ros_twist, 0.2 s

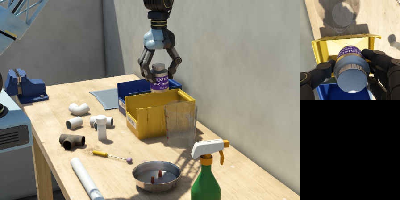R 738 153 229, 0 0 -100, -97 26 0, 60, tips 0 -40 175, 30 32 177, 0 43 178, -30 30 177. Camera -148 -1385 776, 45 82 -34, 87 -49 -2

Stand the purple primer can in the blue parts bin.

twist: {linear: {x: 0.061, y: 0.225, z: -0.001}, angular: {x: -0.03, y: 0.03, z: 0.18}}
gripper: {position: 0.045}
thumb: {thumb_x: 0.000, thumb_y: 0.000, thumb_z: 0.000}
index: {index_x: 0.000, index_y: 0.000, index_z: 0.000}
middle: {middle_x: 0.000, middle_y: 0.000, middle_z: 0.000}
ring: {ring_x: 0.000, ring_y: 0.000, ring_z: 0.000}
